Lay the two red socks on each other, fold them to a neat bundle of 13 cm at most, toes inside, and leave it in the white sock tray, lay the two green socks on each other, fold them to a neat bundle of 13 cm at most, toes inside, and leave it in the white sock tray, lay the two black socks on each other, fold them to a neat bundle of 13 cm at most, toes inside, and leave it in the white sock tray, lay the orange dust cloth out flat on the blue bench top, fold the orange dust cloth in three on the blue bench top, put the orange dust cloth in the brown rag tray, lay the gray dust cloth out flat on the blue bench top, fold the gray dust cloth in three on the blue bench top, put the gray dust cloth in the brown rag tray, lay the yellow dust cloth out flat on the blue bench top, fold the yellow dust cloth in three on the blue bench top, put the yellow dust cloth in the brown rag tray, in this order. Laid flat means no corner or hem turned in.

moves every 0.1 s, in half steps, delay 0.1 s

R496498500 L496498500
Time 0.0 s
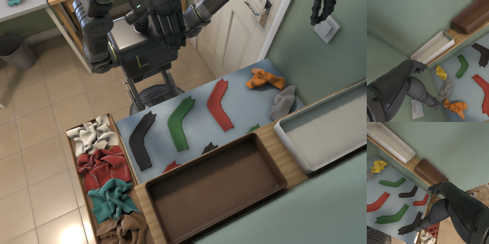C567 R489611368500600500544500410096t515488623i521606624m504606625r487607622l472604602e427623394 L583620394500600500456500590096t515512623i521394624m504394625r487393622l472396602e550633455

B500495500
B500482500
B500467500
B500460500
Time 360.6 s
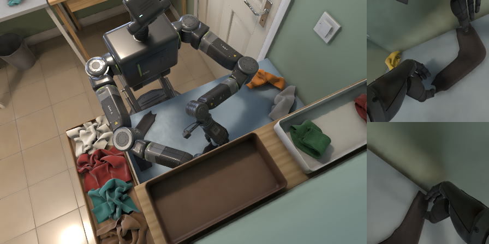C567 R524748273499600501545501411030t515524624i521569625m504570625r488570621l472572609e441709327 L528747331503600497419504558036t515479624i521428625m504428625r487427622l473425609e561708403

hold
L498498502500500500500
hold
R498498502
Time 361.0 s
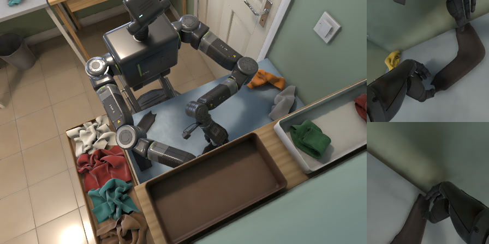C567 R525748272500600500545500411030t515524624i521569625m504570625r488570621l472572609e442709327 L527747331503600498419503558036t515479624i521428625m504428625r487427622l473425609e561708403

hold
R500500502
R500504498 L496504498
R503508494498500500500 L493508493
R505514492 L489514489
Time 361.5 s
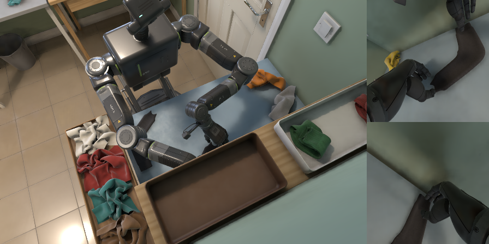C567 R525748272500600500545500411030t515524624i521569625m504570625r488570621l472572609e442709327 L527748331503600498419503558036t515479624i521428625m504428625r487427622l473425609e561709403

R505516492496500498500 L489516487
R503518492 L491518489
R503516494 L493518493
R502514496 L496516496
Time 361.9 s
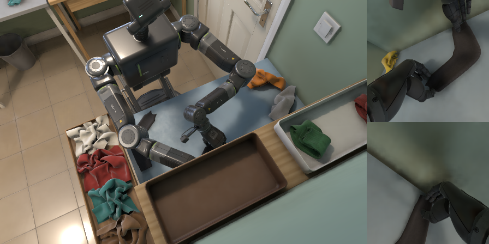C567 R527753270501600498545498411030t515524624i521569625m504570625r488570621l472572609e444711329 L525752328503600498419503558036t515479624i521428625m504428625r487427622l473425609e558711401

R502512498 L498514498
R500510500 L498512500
R498510502 L496510500
R498506502 L498506500
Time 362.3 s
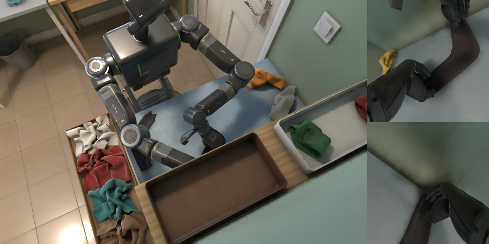C567 R527755269501600498545498411030t515524624i521569625m504570625r488570621l472572609e445711329 L525755328503600498419503558036t515479624i521428625m504428625r487427622l473425609e558712401

R498504502 L498504502
Lt501500500
hold
Rt500501501i500501501
hold
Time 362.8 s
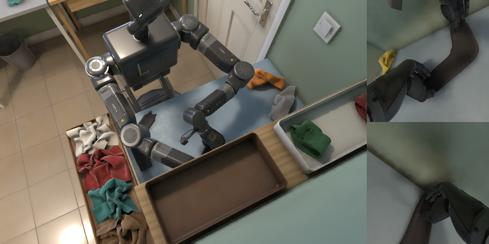C567 R527755269501600498545498411030t515524624i521569625m504569625r488570621l472572609e446711330 L525755328502600498419503558035t514478624i521428625m504428625r487427622l473425609e558713401

Rt500500501m500499500l500499500 Lr500502499
Rt500505500i500494500m500495500r500496500l500495500 Lt501496500i500505500m500505500r500506499l500505500
R495506506t500506500i500493500
R495506508t500507500i500493500m500495500r500496500l500495500 Li500505500r500505500l500505500
R493506507t500506500i500493500m500495500r500496500l500495500 Lt501496500i500505500m500505500r500504500l500505500
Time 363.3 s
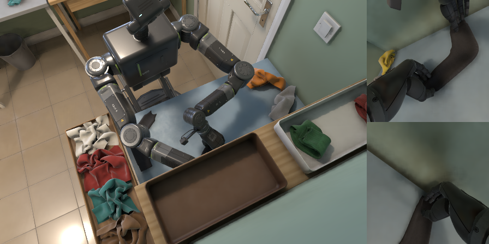C567 R527755270501600498545498411021t515528625i521563626m504565625r488566621l472567609e445712329 L525755328502600498419503558028t515476624i521432625m504433625r487433621l473430609e558713401

R493506505t500506499i500493499m500495500r500496500l500495500 Li500505500r500504500l500505500
R493506505t501507499i500492499m500495500r500496500l500495500 Lt500496500i500505500m500505500r500504500l500505500
R493506507i500493500m500495500r500496500l500495500 Li500506500m500505500r500504500l500505500
R493506507i500495500m500495500r500496500l500495500 Lt500496500i500505500m500505500r500504500l500505500
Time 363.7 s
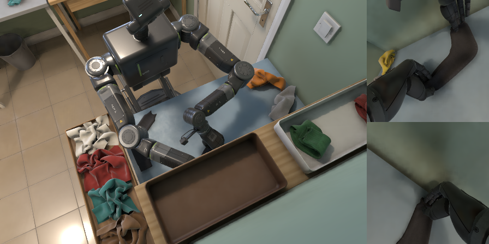C567 R526755271501600498545498411007t515535624i521555626m504558625r488562621l472561609e443712328 L525755328502600498419503558020t515473624i521438626m504438625r487438621l472436609e558713401

R493506507t500504500i500494499m500495500r500496500l500495500 Lt500496500i500506500m500505500r500504500l500505500
R495506508i500493498m500495500r500496500l501495500 Lt500496500i500506500m500505500r500504500l500505500
R495506508t500504500m500495500r500496500l501495500 Lt500495500i500506500m500505500r500504500l500505500
Rt500504500i500496499m500495500r500495500l500495500 Lt500495500i500507499m500505500r500504500l500505500
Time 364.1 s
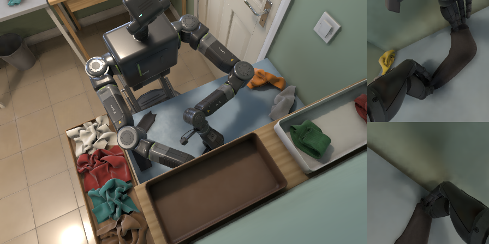C567 R526755272501600498545497411000t515537624i521552626m504553625r488557621l472556609e442713328 L525755327502600498419503558011t515470624i521444626m504443625r487442621l472442609e558713401

Rt500505500i500499500m500495500r500495500l500495500 Lt500495500i500507499m500505500r500505500l500505500
Rt500506500m500495500r500495500l500496500 Lt500495500i500506499m500505500r500505500l500505500
Rt501510497i499493498m500497499r500493500 Lt500495500i500505499m500505500r500505500l500505500
Rt502521491i498486494m500493496 Lt500494500m500505500r500505500
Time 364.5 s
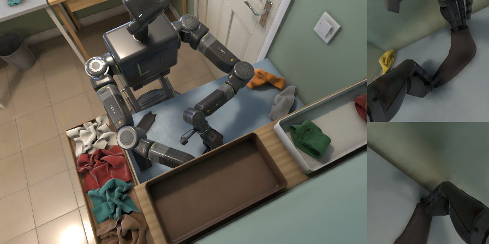C567 R526755272501600498545497411000t515539626i521553626m504550627r488550622l472550609e442713328 L525755328503600498419503558001t515466625i521450626m504449626r487449621l472449609e558713401

Rt503532485i498480491m501490494 Lt501496499i500503499m500501499r500504500
Rt504533484i498479491 Lt502484495i499509497m501505498l501501500
Rt504532485 L500504502t503472489i498515493m501508496
Lt504467485i497518491m501510495
